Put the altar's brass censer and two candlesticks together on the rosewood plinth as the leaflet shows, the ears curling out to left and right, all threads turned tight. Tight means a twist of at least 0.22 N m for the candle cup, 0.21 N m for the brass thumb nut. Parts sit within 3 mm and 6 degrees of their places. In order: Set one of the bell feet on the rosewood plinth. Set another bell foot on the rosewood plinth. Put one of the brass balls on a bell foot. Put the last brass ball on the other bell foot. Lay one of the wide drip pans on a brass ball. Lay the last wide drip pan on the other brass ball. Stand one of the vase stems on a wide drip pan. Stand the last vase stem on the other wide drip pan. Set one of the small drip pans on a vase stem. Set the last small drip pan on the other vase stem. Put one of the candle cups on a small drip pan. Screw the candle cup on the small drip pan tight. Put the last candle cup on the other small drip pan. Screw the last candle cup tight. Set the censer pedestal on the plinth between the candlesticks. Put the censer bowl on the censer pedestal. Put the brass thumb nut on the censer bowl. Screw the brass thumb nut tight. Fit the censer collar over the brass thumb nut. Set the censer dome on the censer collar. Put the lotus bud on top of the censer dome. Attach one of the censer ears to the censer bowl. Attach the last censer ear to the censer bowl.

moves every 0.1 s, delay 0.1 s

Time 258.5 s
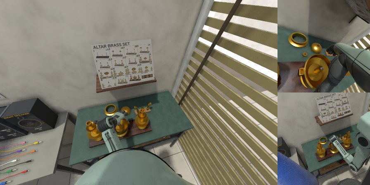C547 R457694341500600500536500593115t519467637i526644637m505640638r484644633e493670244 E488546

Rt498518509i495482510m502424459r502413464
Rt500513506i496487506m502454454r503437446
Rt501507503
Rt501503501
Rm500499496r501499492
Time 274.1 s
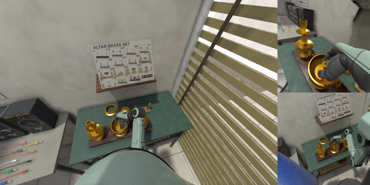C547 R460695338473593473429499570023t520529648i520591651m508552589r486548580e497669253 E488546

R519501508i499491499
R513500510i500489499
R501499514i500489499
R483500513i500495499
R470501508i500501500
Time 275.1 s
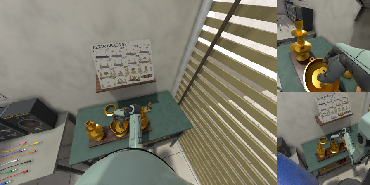C547 R452695343474593473428501570030t518519649i520584650m508552589r486548580e495668259 E488546

R499501486t502514499
R518500487t500506499
R531499492t498498500
R528500501t498495500
R520501509
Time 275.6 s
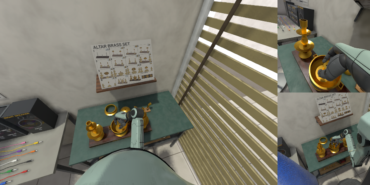C547 R458695337473593473429500570019t520531648i520586650m508552589r486548580e496669253 E488546

R519501511
R519501508i499491499
R511500510i500489499
R501499514i501489499
R497499510i500495500
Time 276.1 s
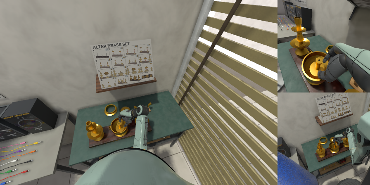C547 R465695343473592473429500570021t520528648i520584650m508552589r486548580e498668258 E488546

Ri500501500
R499500501i500503500
hold
hold
hold
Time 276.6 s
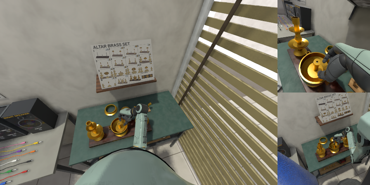C547 R465695345474593473429500570021t520528648i520584650m508552589r486548580e498668260 E488546

hold
R485501503
R473501504
R474501498
R480500491
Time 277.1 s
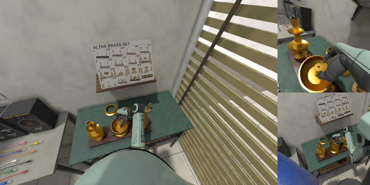C547 R458695346474593473429501570024t517524648i520584650m508552589r486548580e497667261 E488546

R480501490
R480501492t506511500
R487501490t505515500
R499501486t503514499
R518500487t501506499
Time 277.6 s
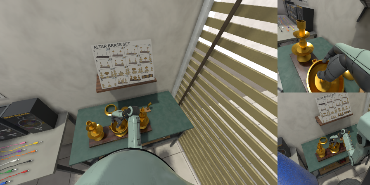C547 R451696340474593473429501570020t521529649i520584650m508552589r486548580e496668256 E488546

R531499492t499498500
R528499501t498495500
R520500509
R518501511t499498500i499495500
R519501508i499491499
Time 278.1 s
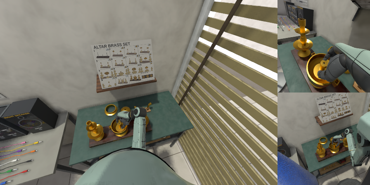C547 R462695339473593473429499570025t520528648i520592650m508552589r486548580e498669254 E488546

R513500510i500489499
R501499514i501489499
R483500513
R470501509i500501500
R472500499
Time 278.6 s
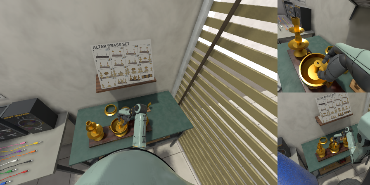C547 R461696346474592473429500570020t520528648i520581650m508552589r486548580e498668261 E488546

R480499491i500503500
R481501489t505507500
R480501492t507511500
R486501490t505514499
R498501486t502514498
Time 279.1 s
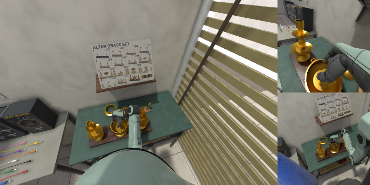C547 R451695342474593473429501570026t521523649i520584650m508552589r486548580e496668258 E488546

R518500487t500505499
R532499492t498498500
R529499501
R520500509t498496500
R518501511t499498500
